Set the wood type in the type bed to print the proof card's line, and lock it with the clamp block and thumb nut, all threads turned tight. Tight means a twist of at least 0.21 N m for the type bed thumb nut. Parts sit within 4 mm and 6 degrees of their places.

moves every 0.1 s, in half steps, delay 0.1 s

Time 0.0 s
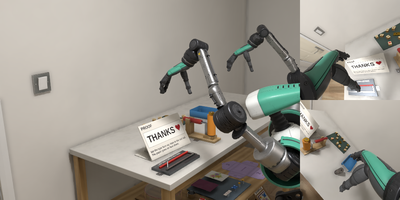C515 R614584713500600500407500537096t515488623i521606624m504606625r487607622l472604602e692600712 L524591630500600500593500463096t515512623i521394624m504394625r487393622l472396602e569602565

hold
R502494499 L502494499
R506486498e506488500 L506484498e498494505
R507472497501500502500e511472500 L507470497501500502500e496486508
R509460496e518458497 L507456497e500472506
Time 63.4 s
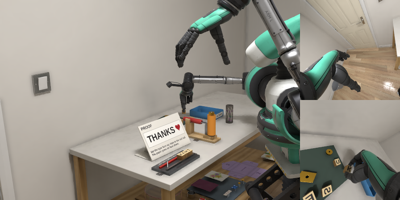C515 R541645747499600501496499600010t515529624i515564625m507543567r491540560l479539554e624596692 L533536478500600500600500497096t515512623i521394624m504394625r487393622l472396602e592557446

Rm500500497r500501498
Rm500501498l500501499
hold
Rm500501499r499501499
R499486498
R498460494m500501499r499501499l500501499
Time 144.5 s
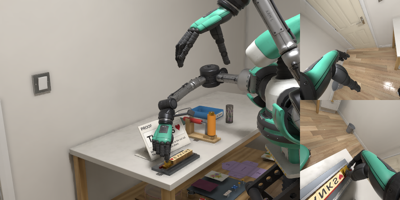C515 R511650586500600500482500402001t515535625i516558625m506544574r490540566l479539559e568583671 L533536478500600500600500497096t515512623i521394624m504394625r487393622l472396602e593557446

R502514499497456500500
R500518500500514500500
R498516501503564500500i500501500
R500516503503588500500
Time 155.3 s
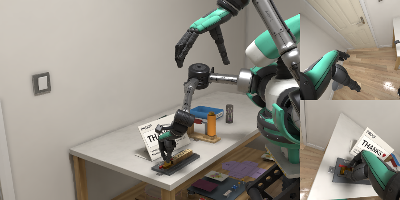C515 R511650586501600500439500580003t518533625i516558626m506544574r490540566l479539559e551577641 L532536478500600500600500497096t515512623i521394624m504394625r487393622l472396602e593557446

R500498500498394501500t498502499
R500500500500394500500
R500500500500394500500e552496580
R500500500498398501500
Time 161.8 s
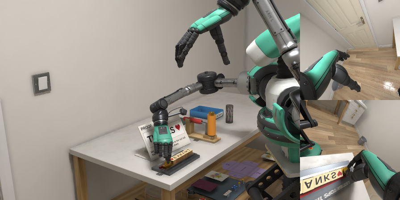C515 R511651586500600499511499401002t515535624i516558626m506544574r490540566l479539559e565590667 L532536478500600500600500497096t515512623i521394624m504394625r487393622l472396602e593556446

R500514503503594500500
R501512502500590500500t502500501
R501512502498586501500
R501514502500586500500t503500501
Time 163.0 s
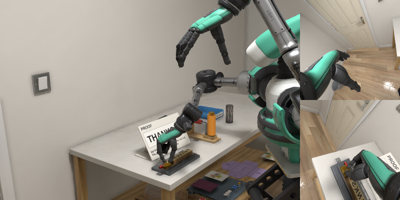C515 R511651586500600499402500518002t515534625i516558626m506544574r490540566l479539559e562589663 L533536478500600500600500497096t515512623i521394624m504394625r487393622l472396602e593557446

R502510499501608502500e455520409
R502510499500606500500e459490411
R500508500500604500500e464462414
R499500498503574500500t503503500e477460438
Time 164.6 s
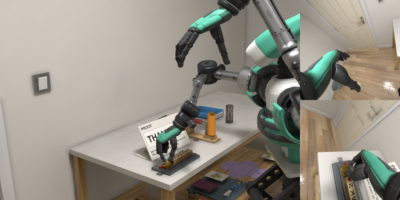C515 R511650586501600501402501482001t515535624i516558626m506544574r490540566l479539559e565578667 L533536478500600500600500497096t515512623i521394624m504394625r487393622l472396602e593556446

hold
hold
hold
R502500499499460498500e515490514
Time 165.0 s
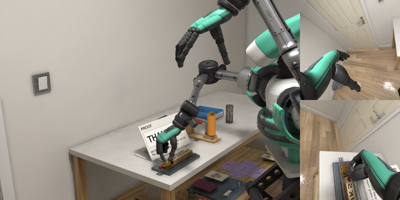C515 R511650586500600500402500478001t515535624i516558626m506544574r490540566l479539559e566578668 L533536478500600500600500497096t515512623i521394624m504394625r487393622l472396602e593556446

R503500497500420497500
R501500502499408498500e524476521
R501500502499418498500
R500498500497424500500
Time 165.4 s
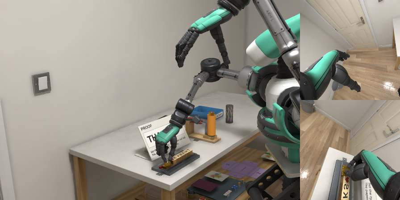C515 R512650586501600501419501441001t515535624i516558626m506544574r490540566l479539559e569575671 L533536478500600500600500497096t515512623i521394624m504394625r487393622l472396602e593556446

R499496498497426500500
R500498497497426500500e494548500
R502498499499422498500e489574494
R501500502499410498500
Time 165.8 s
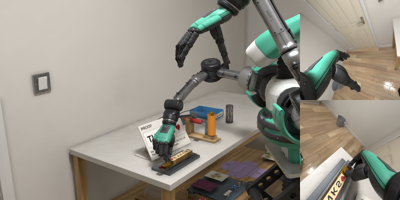C515 R511650586500600500458500409001t515535624i516558626m506544574r490540566l479539559e569578672 L533536478500600500600500497096t515512623i521394624m504394625r487393622l472396602e593557446

R501504502497410500500
R499510498498442501500
R499518498500490500500
R500514500503546500500
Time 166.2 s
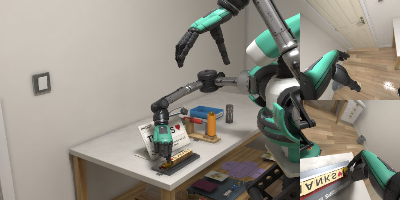C515 R511651586500600499510499400001t515535624i516558626m506544574r490540566l479539559e565589667 L532536478500600500600500497096t515512623i521394624m504394625r487393622l472396602e593556446

R503516503503582500500
R501514502500592500500
R501514502498586501500e521464524
R500514500498582501500e515478517
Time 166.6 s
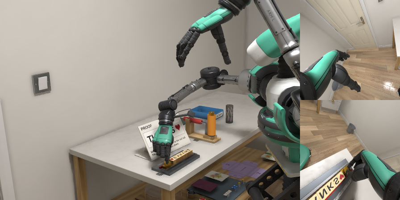C515 R511651586500600501468501405000t514536624i516559626m506544574r490540566l479539559e569585672 L533536478500600500600500497096t515512623i521394624m504394625r487393622l472396602e593556446

R501516502500582500500t502499501e507496508
R501516502500584500500
R500514500498592501500
R500514500498602504500t503498501
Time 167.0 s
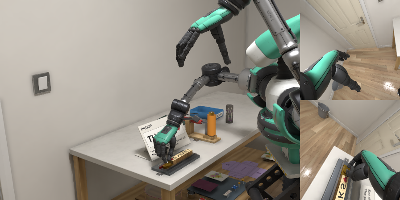C515 R511651586501600501423501437000t514536624i516559626m506544574r490540566l479539559e570582673 L533536478500600500600500497096t515512623i521394624m504394625r487393622l472396602e593557446

R500514500500606503500t503497501e458518455
R500514497500608503500i500499499e446516436
R500514497500608503500e442516425
R502514499500608503500t503497501e446522417
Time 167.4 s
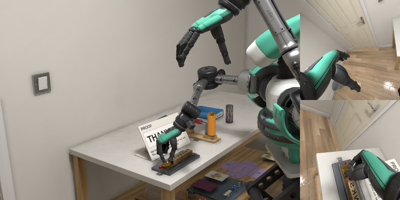C515 R511651586501600500400501501000t514536624i516559626m506544574r490540566l479539559e563585665 L533536478500600500600500497096t515512623i521394624m504394625r487393622l472396602e593557446

R500514500501608502500e450528413
R500514500501608502500t503496501i500499500e456520411
R502514499503608500500e459488408
R502512499503602500500e466468413
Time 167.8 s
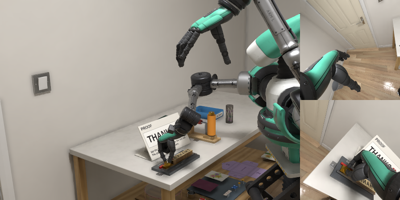C515 R511651586501600499427501568000t514536624i516559625m506544574r490540566l479539559e554589650 L533536478500600500600500497096t515512623i521394624m504394625r487393622l472396602e593557446

R499502498503570500500t503495502e480472441
R499492498501528502500
R497490500500466503500t503494502
R498492501500416503500t499500500i500498500e519470555
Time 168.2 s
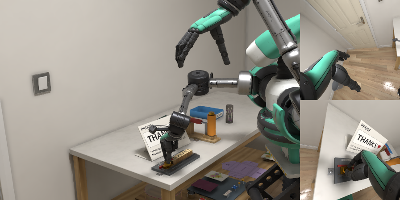C515 R511651586501600499467501594003t517533625i516559626m506544574r490540566l479539559e550584638 L532536478500600500600500497096t515512623i521394624m504394625r487393622l472396602e593557446

R500498503501386502500t498503499i500500501e531464577
R501498502500380500500i500501500
R500500500500378500500e551478591
R500500500500378500500
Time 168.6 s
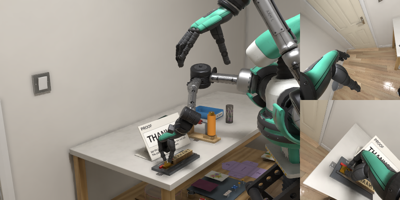C515 R511650586501600500415500553002t516534625i516558626m506544574r490540566l479539559e555578651 L533536478500600500600500497096t515512623i521394624m504394625r487393622l472396602e593557446

R500500500499376498500e563488583
R503500500499378498500
R500498500497392500500
R500500500497408500500e531492532
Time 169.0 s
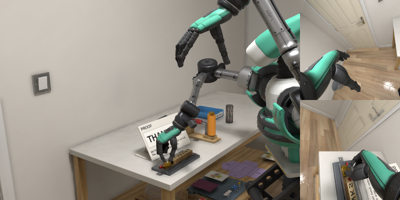C515 R511650586501600501404502473001t516535625i516559625m506544574r490540566l479539559e566576668 L533536478500600500600500497096t515512623i521394624m504394625r487393622l472396602e593556446

R500498500496418498500
R498498501497424500500
R497498500497426500500
R499498498497426500500e494544500
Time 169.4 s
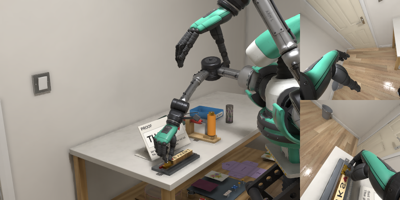C515 R512650586500600501436501423001t515535625i516559625m506544574r490540566l479539559e570575672 L533536478500600500600500497096t515512623i521394624m504394625r487393622l472396602e593557446

R500498497499418498500e486574493
R500498500499404498500e477590477
R502504499499408498500
R500512500497442500500
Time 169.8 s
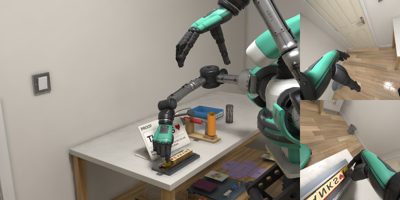C515 R511650586500600501477501403001t516535625i516559625m506544574r490540566l479539559e567587670 L533536478500600500600500497096t515512623i521394624m504394625r487393622l472396602e593557446

R500520500500494500500
R500516503500550500500
R501518502502584499500t499500500
R501516502500594500500
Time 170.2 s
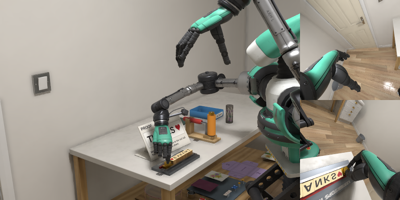C515 R511651586500600500498500400001t515535624i516559625m506544574r490540566l479539559e566590668 L533536478500600500600500497096t515512623i521394624m504394625r487393622l472396602e593556446

R502516499500588500500e521470524
R501514502500584500500e511468512
R503514503500582500500t503502500e503480503
R501514504500584500500i499501501
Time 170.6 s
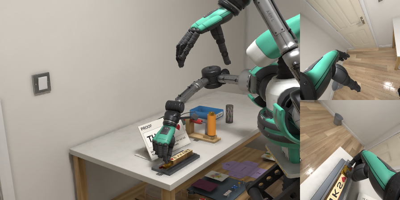C515 R511651585500600500441500419002t512534625i516558625m506544574r490540566l479539559e571585673 L533536478500600500600500497096t515512623i521394624m504394625r487393622l472396602e593557446

R500514503500592500500t505502500
R498512504501602502500t506502500
R498512504501608502500t506503499e455516452
R500512506501610502500e447514437
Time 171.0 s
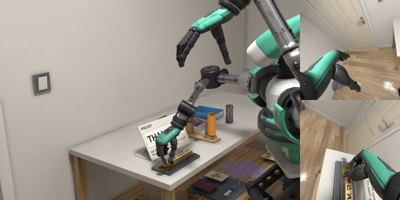C515 R511651585500600499406500467002t514534625i516558626m506544574r490540566l479539559e568586671 L533536478500600500600500497096t515512623i521394624m504394625r487393622l472396602e593557446

R500512506500610500500e444516424
R500512506502610499500t504504499e446522417
R501512504502608499500e450526413
R504512505502608499500e456514411
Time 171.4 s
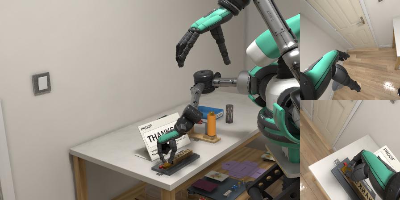C515 R511651585500600498408501539003t516534624i516559626m506544574r490540566l479539559e558588658 L533536478500600500600500497096t515512623i521394624m504394625r487393622l472396602e593557446

R504512505502608499500i499500500e460484410
R505510503503602497500e467458414
R507500505503568497500t501504500e480456441
R508490503502530499500i498499500e492468473
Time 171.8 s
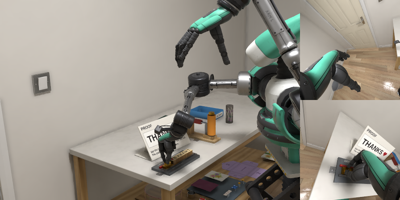C515 R510652586500600499456501590002t517535624i516560626m506544574r490540566l479539559e551586641 L532536478500600500600500497096t515512623i521394624m504394625r487393622l472396602e593556446

R503490503t499503499e498484491
Rt498502499i499498499
R498498501t498498500i500499499
R500498500t498497501
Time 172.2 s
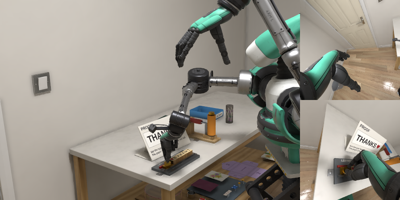C515 R511650586501600500468501595000t517538624i516559626m506544574r490540566l479539559e550581638 L533536478500600500600500497096t515512623i521394624m504394625r487393622l472396602e593557446

hold
R500498500501482502500t499493500i499506500e504476507
R501496502501448502500t499488500i499512500e511456525
R501494502500418500500t499487500i499513500
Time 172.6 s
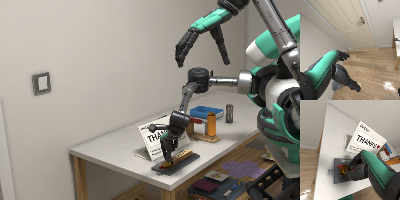C515 R511650586500600500465500594002t515534625i516559625m506544574r490540566l479539559e550580638 L533536478500600500600500497096t515512623i521394624m504394625r487393622l472396602e593557446

R501496502500408500500t500491500
R501500502500406500500
R498500501500406500500
R498500501500426500500
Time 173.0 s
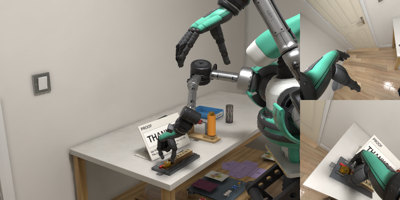C515 R511649586500600500418500558021t515522624i515571625m506544574r490540566l479539559e554574649 L533536478500600500600500497096t515512623i521394624m504394625r487393622l472396602e593557446

R500498500500460500500
hold
R500500500
hold
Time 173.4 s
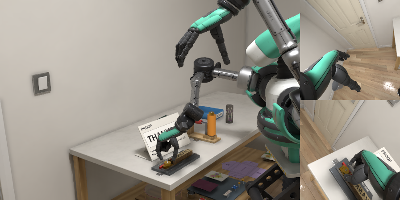C515 R511649586500600501404500527021t515522624i515572625m506544574r490540566l479539559e559573657 L533536478500600500600500497096t515512623i521394624m504394625r487393622l472396602e593557446

hold
hold
R500512500500478500500
R500524500499460498500
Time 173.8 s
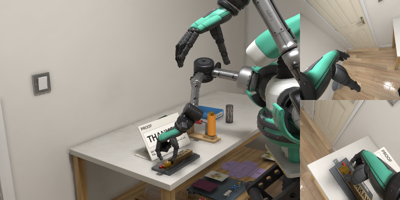C515 R511649586500600500404500527021t515522624i515572625m506544574r490540566l479539559e559573657 L533536478500600500600500497096t515512623i521394624m504394625r487393622l472396602e593556446

R501528502499466498500
R501520502498484501500e505502509
Re500498500
hold
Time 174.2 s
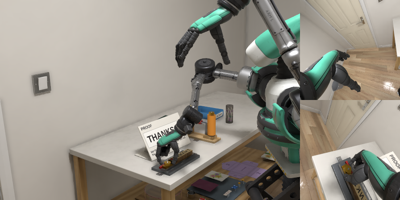C515 R511654586500600500400500508021t515522624i515572625m506544574r490540566l479539559e561575661 L533536478500600500600500497096t515512623i521394624m504394625r487393622l472396602e593557446

hold
R500500500
hold
Rt500506500i500496500
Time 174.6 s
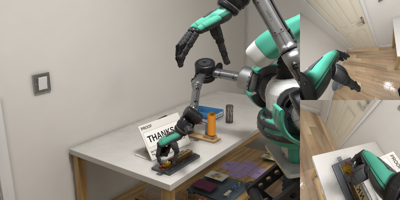C515 R511654586500600500400500508021t515522624i515572625m506544574r490540566l479539559e561575661 L533536478500600500600500497096t515512623i521394624m504394625r487393622l472396602e593557446

hold
Rt500506500i500496500
Rt500502500i500496500
Rt501500500i500496500
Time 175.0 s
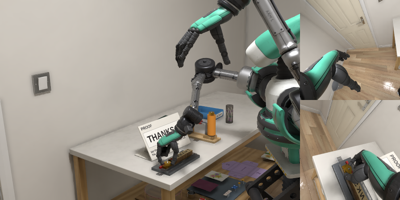C515 R511654586500600500400500508015t515526625i515568625m506544574r490540566l479539559e561575661 L533536478500600500600500497096t515512623i521394624m504394625r487393622l472396602e593557446

Ri500496500
Rt501506499i501496499
Rt501519495i502485495m500500498r500501498l500500498
Rt503531489i504474490m500500497r500500497
Rt503533487i505471488m500500497r500500497l501500497
Rt503533487i506471487m500500497r500500497
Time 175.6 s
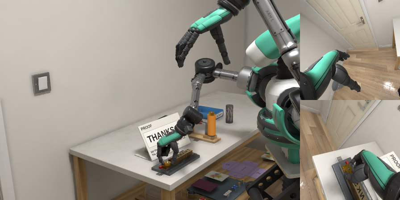C515 R511654586500600500400500508011t516528624i515564625m506544572r490540564l479539558e561575661 L533536478500600500600500497096t515512623i521394624m504394625r487393622l472396602e593557446

Rm500500497r500500497l501501497
Rm500500497r500500497
Rt502533487m500500497r500500497l500500498
Rm500500497r500500497l500500498
hold
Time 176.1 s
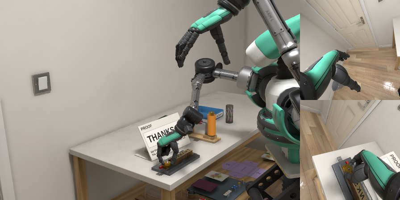C515 R511654586500600500400500508011t516528624i515564625m507544568r490540560l479540554e561575661 L533536478500600500600500497096t515512623i521394624m504394625r487393622l472396602e593557446

Rm500500497r500501498l500501498
hold
hold
R500500500500514500500m500501498r499501499l500501499
